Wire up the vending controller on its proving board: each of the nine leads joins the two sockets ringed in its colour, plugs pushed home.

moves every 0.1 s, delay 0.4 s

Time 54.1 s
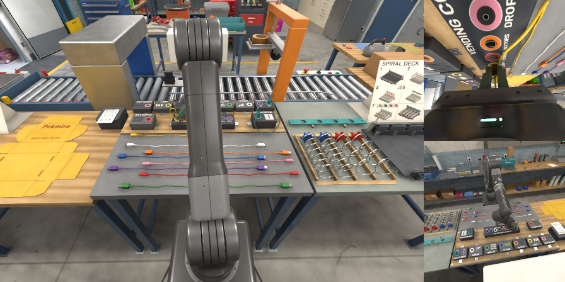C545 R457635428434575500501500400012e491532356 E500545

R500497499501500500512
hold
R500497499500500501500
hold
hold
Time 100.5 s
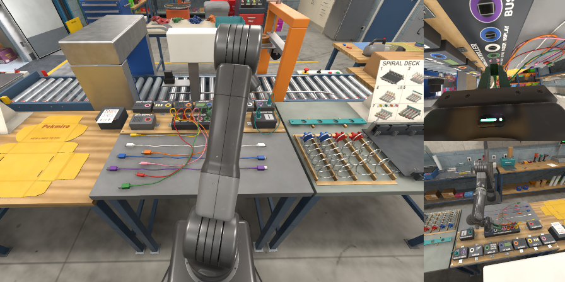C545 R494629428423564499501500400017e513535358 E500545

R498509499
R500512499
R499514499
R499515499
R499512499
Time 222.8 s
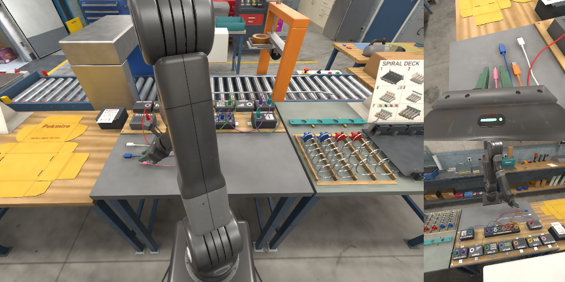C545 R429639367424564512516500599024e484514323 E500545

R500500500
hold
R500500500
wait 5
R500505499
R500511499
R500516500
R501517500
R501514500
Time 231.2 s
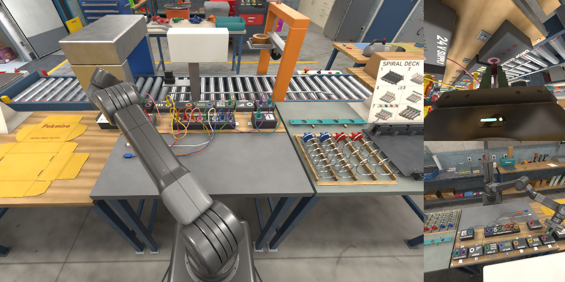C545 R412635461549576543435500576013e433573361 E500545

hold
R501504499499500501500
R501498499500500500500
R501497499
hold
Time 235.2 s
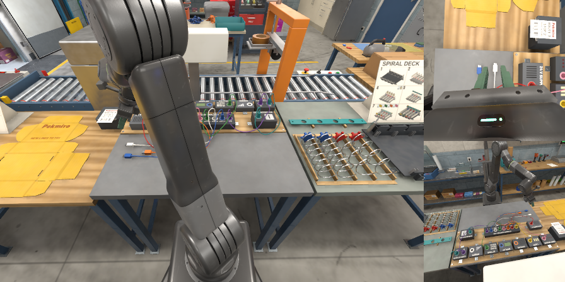C545 R409616386445583504493490599028e476513315 E500545

R501530493496504510500
R500529497498502506500
R500524498
R501516499
R501508499
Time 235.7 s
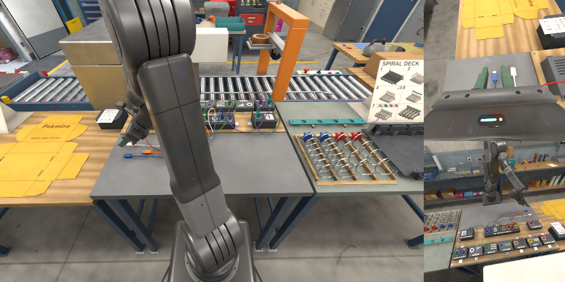C545 R410631377425566504505499600028e476516323 E500545

hold
hold
hold
hold
hold
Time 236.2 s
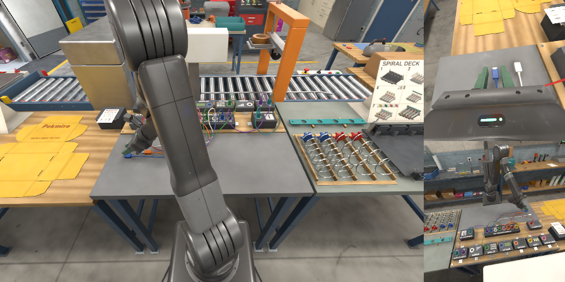C545 R409639376424565504505500600028e474519330 E500545

hold
hold
hold
R500500500
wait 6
R501504499500499500500
R500510499500497500500
R500515500
R501518500
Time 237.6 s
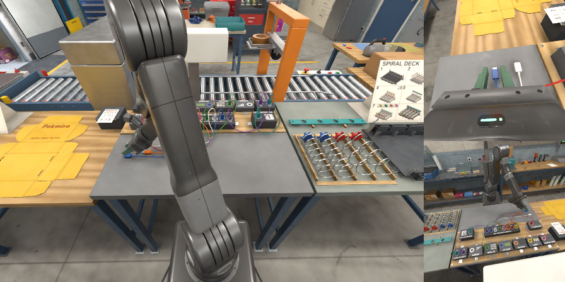C545 R409639377424565504505500600028e474519330 E500545

R501514500
R501508499
R501503499
hold
hold
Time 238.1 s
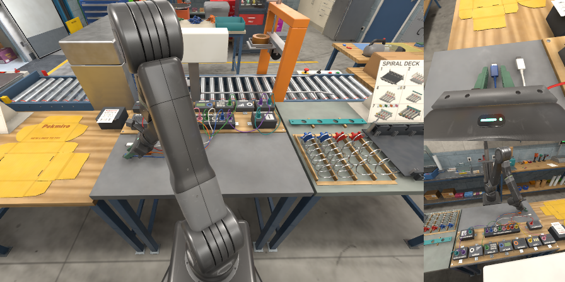C545 R409646377424565502502500600028e471524337 E500545

R500499499500499500472
hold
hold
hold
hold
hold
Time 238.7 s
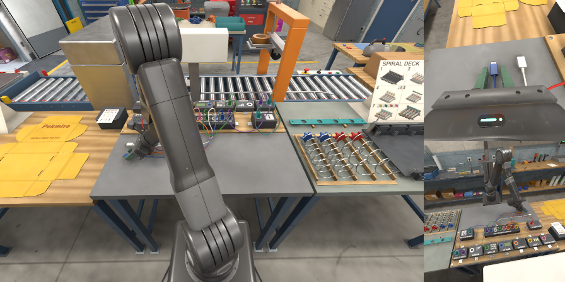C545 R409647377424565501502500600028e470524338 E500545

R502493500
R505485500
R510473500500500498500
R515463502500500496500
R524458503500500493500
R534460505500500491500
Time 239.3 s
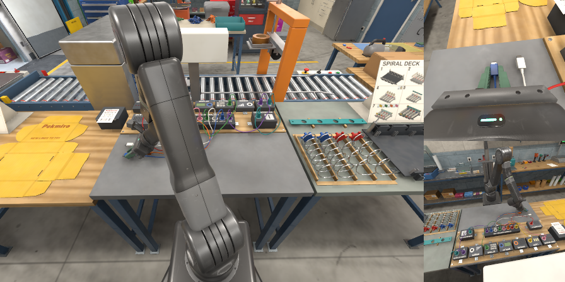C545 R410644377424565501502500600017e472523335 E500545

R542467506500500488500
R548475508500500486500
R553482509500500483500
R555487509500500481500
R556489509500500481500
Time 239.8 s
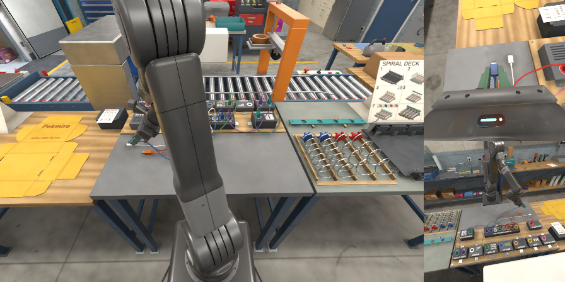C545 R425624379434575501502500600017e483512316 E500545

R557489509500499481500
R557489509501499480500
R556489511500500480500
R554489517500500481500
R550490526500499481500
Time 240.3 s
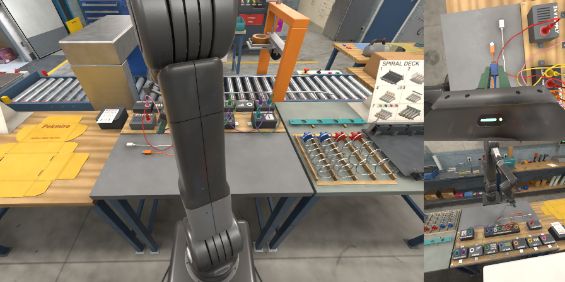C545 R455616384462593501501500600017e490509307 E500545

R541492536500499480500
R531495545500500480500
R521498551500500480500
R513499554500499481500
R508500554500499481500
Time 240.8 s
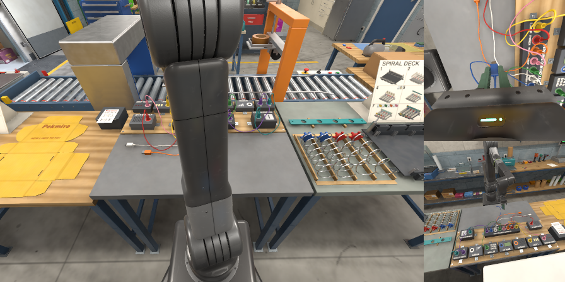C545 R482610396497600501501499600017e490511313 E500545

R507500554501499481500
R507500554501499481500
R507499554500499482500
R506502554500499483500
R506506552500499485500
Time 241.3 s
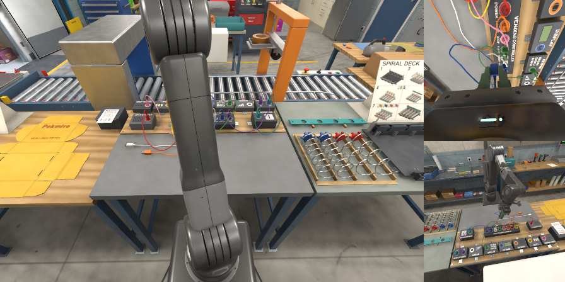C545 R491609425533594500500500600017e482522339 E500545

R505517546500499488500
R505528539501500491500
R504534526501500494500
R502535514500499496500
R501530505
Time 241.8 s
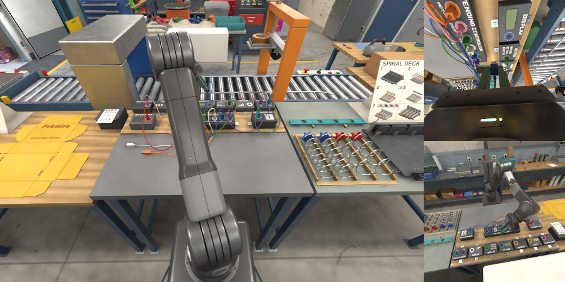C545 R494612453559581500500500600017e473545365 E500545

R500524500
R500516499
R500509499
R501504499
hold
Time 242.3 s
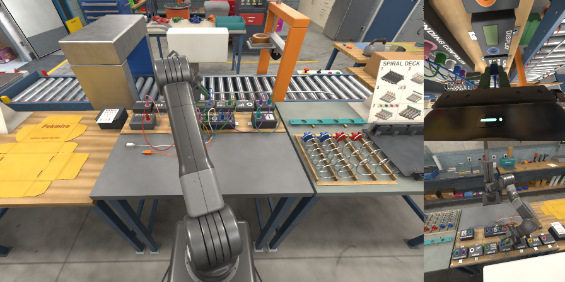C545 R495629461565576500499500600017e471558374 E500545

hold
hold
hold
hold
hold
R501503499
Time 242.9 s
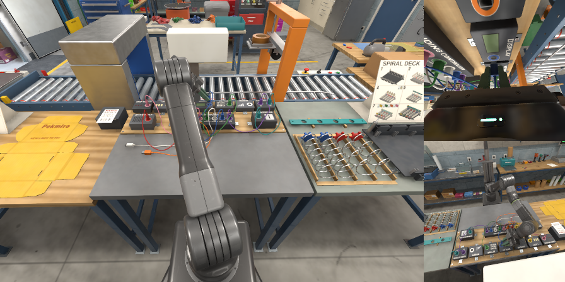C545 R495631461564577500499500600017e471559374 E500545

R502506499
R502508499
R502507499
R501507499
R501509499
R501512499
R502515499500500501500
R502515499
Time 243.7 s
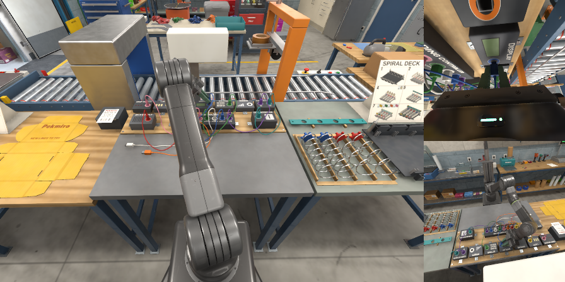C545 R496635461564576500499500600017e471561375 E500545

hold
hold
R501504499500500501500
R501499499500500500500
R501497499
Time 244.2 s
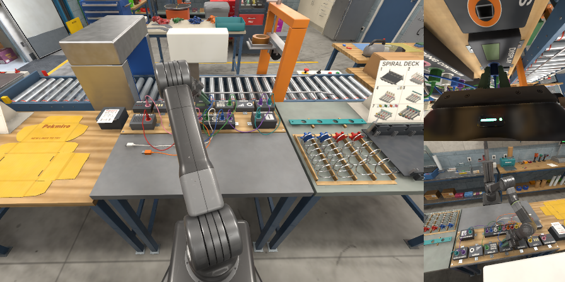C545 R496637462565576501499499600017e470562377 E500545

hold
hold
R501497499501500500511
hold
hold
hold
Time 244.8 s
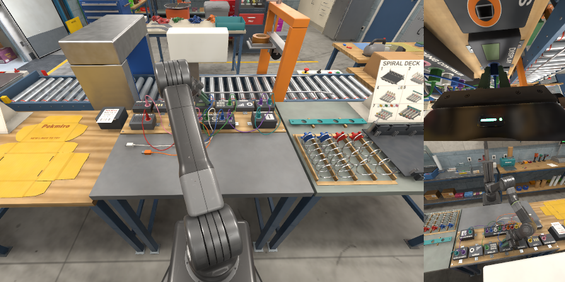C545 R496636461565576501499500600017e471561375 E500545

hold
R500500499
R499497499
R497490499
R494480498500500501500
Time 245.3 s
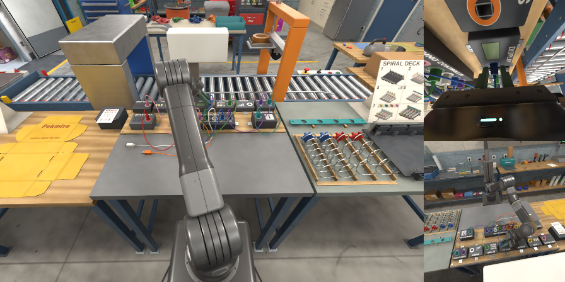C545 R496636461565576501499499600028e471560375 E500545

R489470497500500503500
R484463494500500507500
R480463488500500512500
R477469481499500515500
R474476473499500518500
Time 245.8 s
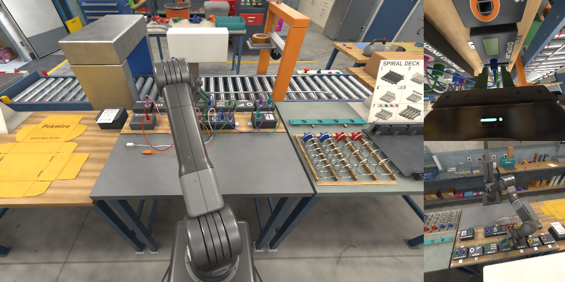C545 R494630461564576501499499600028e470558373 E500545

R472485467500500519500
R472493462500501519500
R472499461499501519500
R473501461499500520500
R473502460500500520500
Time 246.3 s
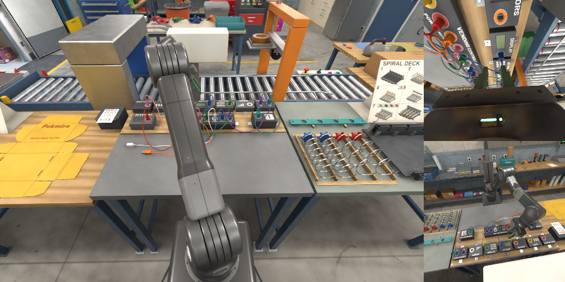C545 R481614451542591501499499600028e472541360 E500545

R474501460500500520500
R473501460499500519500
R473501460499500519500
R473500461500500520500
R474499461500500520500
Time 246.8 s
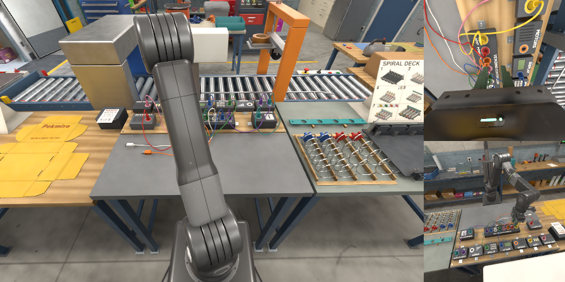C545 R465614430507600501500499600028e477525341 E500545

R474500460499500519500
R474500460499500519500
R474500461500500519500
R474502461500500519500
R475509463499500520500
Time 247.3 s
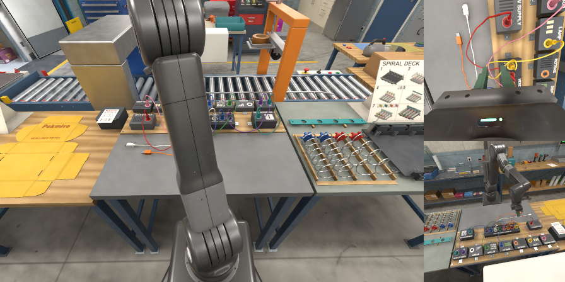C545 R449614409471596501501499600028e483516325 E500545

R478517467499500520500
R483526474500500518500
R488534482500500515500
R493537490499500510500
R497534496500499506500
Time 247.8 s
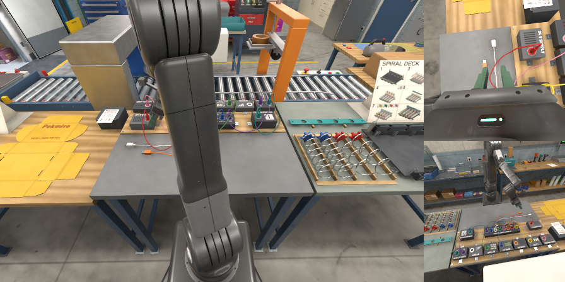C545 R434617389438579501502500600028e486512317 E500545

R499526498
R501517499500500501500
R501509499
hold
hold
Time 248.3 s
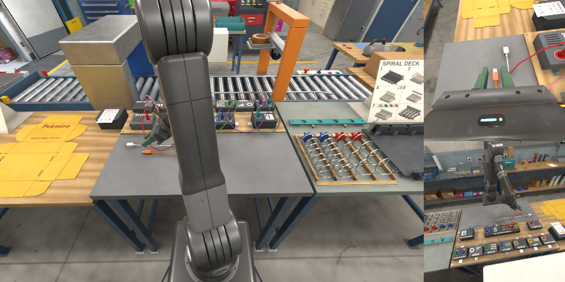C545 R429635381424564501501500600028e483518332 E500545

hold
hold
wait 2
R501504499500499499500
R501510499
R500515499500499500500
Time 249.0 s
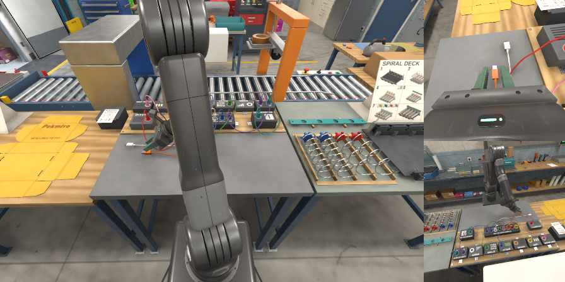C545 R429639382423564501502500600028e483519334 E500545

R500518499
R500514499
R500508499
R501503499
hold
hold
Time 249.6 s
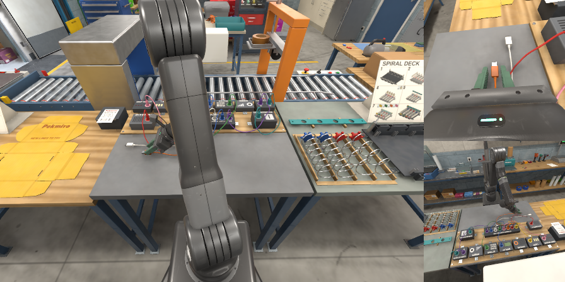C545 R429646381424565500500500600028e481523341 E500545

R500499499500500500472
hold
hold
hold
hold
hold
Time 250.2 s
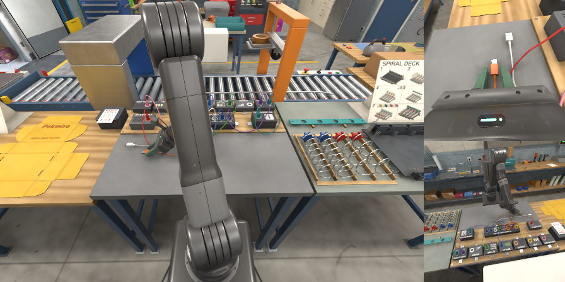C545 R429647381424565500500500600028e481524341 E500545

R502493500
R504485500500500499500
R508474501500500496500
R511464502500500492500
R516460503501500487500
R520460505501500483500
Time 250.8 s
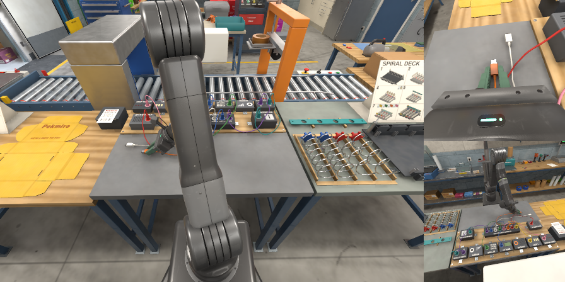C545 R430644382424565500500500600017e482522339 E500545

R524462506500500481500
R528464508500500481500
R531468513500500481500
R532473520500500481500
R528480529500499480500
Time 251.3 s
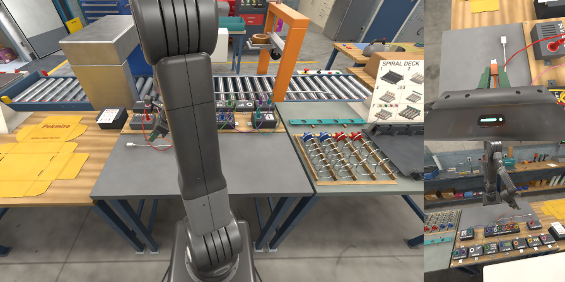C545 R440624384443582500500500600017e486512316 E500545

R522487538500499480500
R516494544500500481500
R512498545501500481500
R509499546501500481500
R508500546501500481500
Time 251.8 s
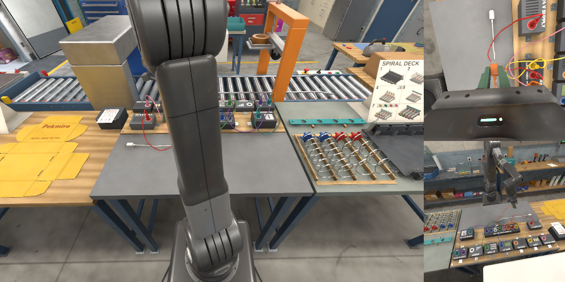C545 R455610397476597500499500600017e486512316 E500545

R507501546501500481500
R507500545501500481500
R508499545500500481500
R508499545500500481500
R508501545501499481500
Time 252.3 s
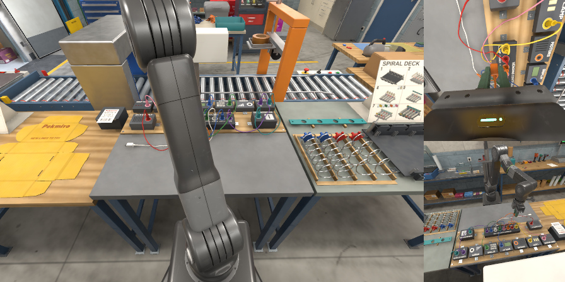C545 R460609423512599500500500600017e475523337 E500545

R508504544501499481500
R507513541501500481500
R507522536501500483500
R505529525500499487500
R504532515500499491500
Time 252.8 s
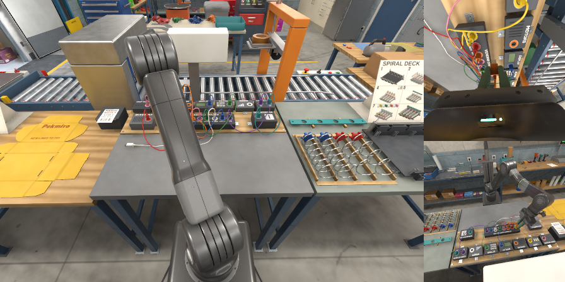C545 R464610448546589500500500600017e463545361 E500545

R503529507
R502524502
R501516499
R501510499
R501504499
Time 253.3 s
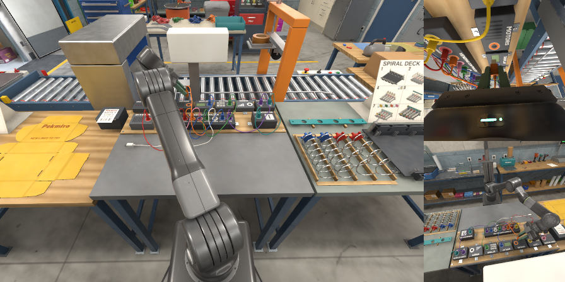C545 R467625461564576500499500600017e456568374 E500545

hold
hold
hold
hold
hold
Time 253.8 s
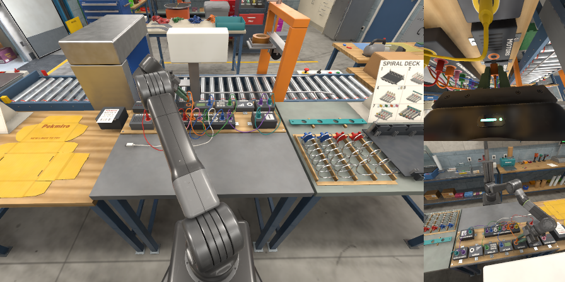C545 R467630461564577500499500600017e456569374 E500545

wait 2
R501503499
R502507499500500501500
R503508499
R503506499500500501500
R501508499
R501511499
R501514499
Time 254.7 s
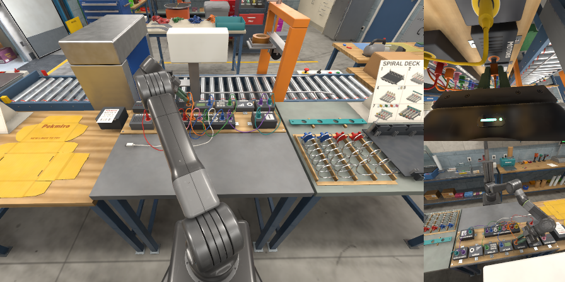C545 R467633461563577500499500600017e456570375 E500545

R501514499
R502515499
hold
hold
hold
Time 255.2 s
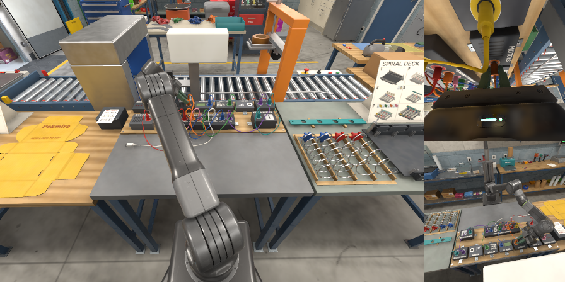C545 R467635462564577501499499600017e456571376 E500545

R501504499500500501500
R501499499500500500500
R501497499
hold
hold
R501497499501500500511
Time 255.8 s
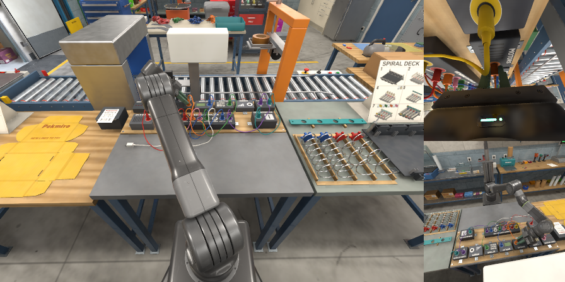C545 R467636461565576501499500600017e456571375 E500545

hold
R501497499500500500500
hold
R499497499
R498491499
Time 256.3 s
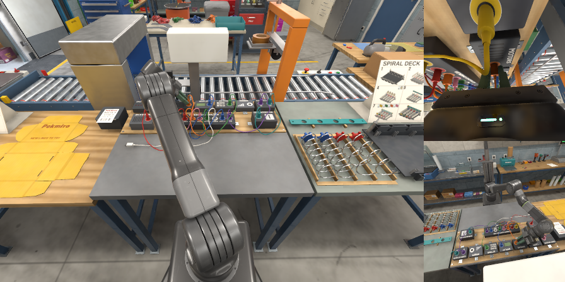C545 R467636461564576501499499600025e456570375 E500545

R495481498500500501500
R490471498500500504500
R486466495500500508500
R482467490500500512500
R479470484500500516500
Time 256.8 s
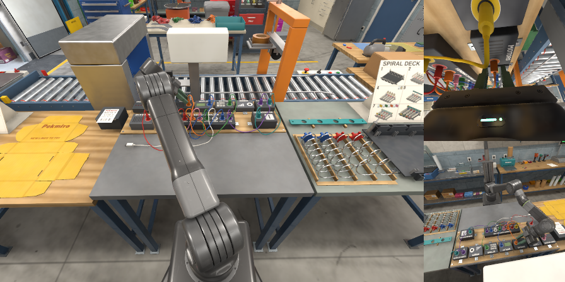C545 R466632461564577501499499600028e455570374 E500545

R476476478500500518500
R475483473500500519500
R475490468500501519500
R475495466500501519500
R475499465499500519500
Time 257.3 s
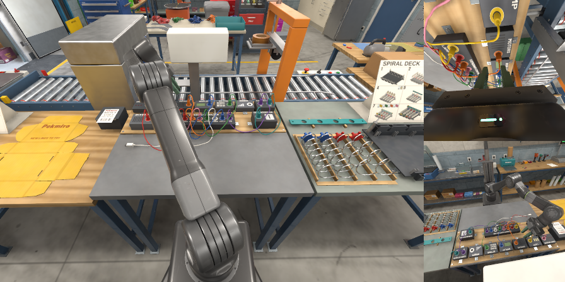C545 R455615455543590501499499600028e457556366 E500545

R475501464499500519500
R475502465500500519500
R476501465500500518500
R476500465499500518500
R475500465499500519500
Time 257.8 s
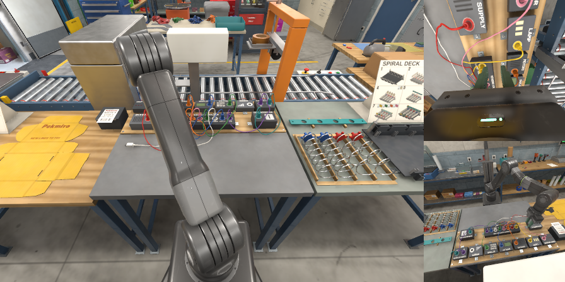C545 R440614437509600501500499600028e463535350 E500545

R475500465500501519500
R476499464500501519500
R476499464500500519500
R477501466500500519500
R477505466499500519500
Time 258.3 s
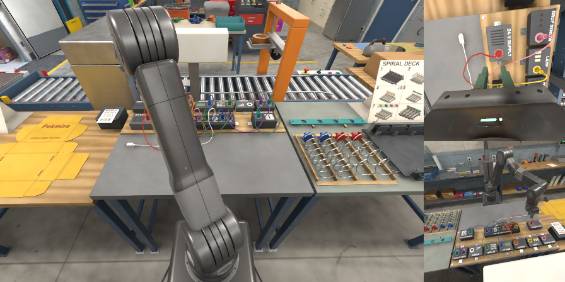C545 R426615418474597501501499600028e470523335 E500545

R478512468499499519500
R481519472500499519500
R486526479500500517500
R490532486500500515500
R494533492500500512500
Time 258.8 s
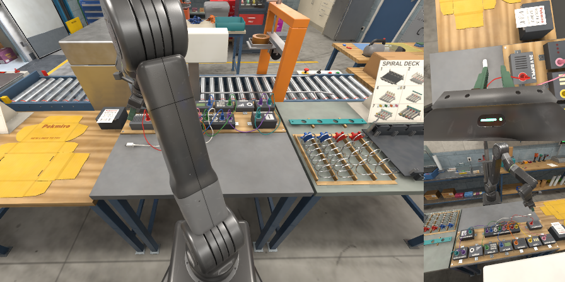C545 R412617400442581501502500600028e474518326 E500545

R498531497499500507500
R500524499
R501515498500500501500
R501507498
R501502499
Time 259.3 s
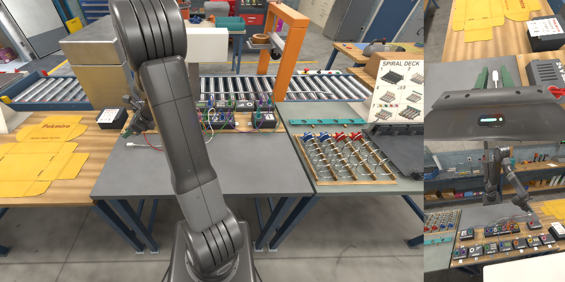C545 R406634393424565502502500600028e472523336 E500545

hold
hold
hold
hold
hold
R501505499
